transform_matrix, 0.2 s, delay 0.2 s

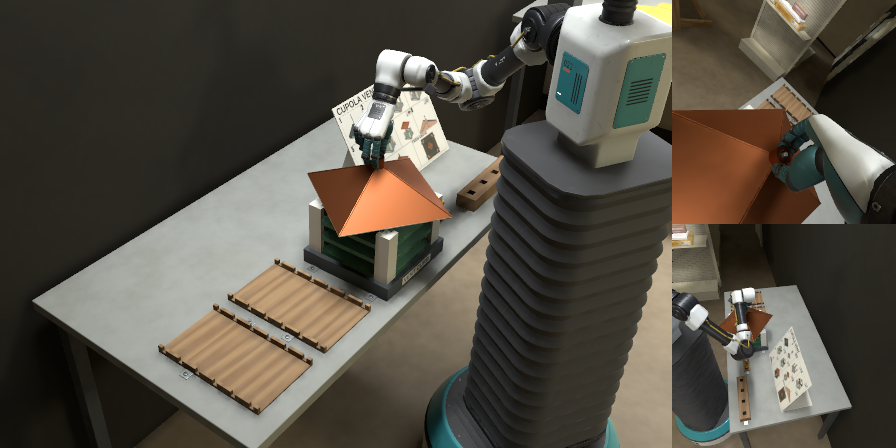R 388 -255 283, 0 0 -100, 76 65 0, 15, tips 15 31 123, 21 66 126, 3 58 124, -10 41 58, -21 40 53. Base. Camera 1071 1164 1222, -31 -75 -58, -93 37 1
matrix: -0.647 0.763 0.000 0.388 0.763 0.647 -0.001 -0.255 -0.001 -0.001 -1.000 0.283; gripper: 0.015; thumb: 0.015 0.031 0.123; index: 0.021 0.066 0.126; middle: 0.003 0.058 0.124; ring: -0.010 0.041 0.058; little: -0.021 0.040 0.053
base: 0.000 0.000 0.000

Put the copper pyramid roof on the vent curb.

matrix: -0.752 0.659 0.005 0.389 0.659 0.752 -0.001 -0.255 -0.005 0.003 -1.000 0.287; gripper: 0.000; thumb: 0.017 0.064 0.108; index: 0.021 0.040 0.116; middle: 0.006 0.047 0.119; ring: -0.011 0.043 0.056; little: -0.021 0.041 0.052
